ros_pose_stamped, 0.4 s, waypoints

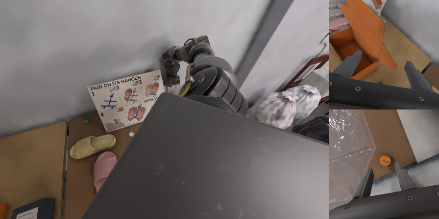R 329 -736 864, 0 0 -100, 87 49 0, 46. L 642 216 1156, 82 -5 -58, -6 -100 0, 91. Base. Head -66 53. Camera 80 -68 1578, 25 -55 -80, -91 -41 0
right_pose: {position: {x: 0.3288, y: -0.7357, z: 0.8638}, orientation: {x: -0.503, y: -0.865, z: 0.001, w: 0.000}}
right_gripper: {position: 0.0457}
left_pose: {position: {x: 0.6420, y: 0.2165, z: 1.1559}, orientation: {x: 0.887, y: -0.026, z: 0.460, w: 0.014}}
left_gripper: {position: 0.0908}
base: {forward: 0.0000, left: 0.0000, turn_left: 0.000}
head: {pan: -1.149, tilt: 0.925}

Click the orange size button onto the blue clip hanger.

right_pose: {position: {x: 0.3297, y: -0.7340, z: 0.8145}, orientation: {x: -0.503, y: -0.865, z: 0.001, w: 0.000}}
left_pose: {position: {x: 0.6421, y: 0.2163, z: 1.1556}, orientation: {x: 0.887, y: -0.027, z: 0.460, w: 0.014}}
base: {forward: 0.0001, left: 0.0000, turn_left: 0.000}
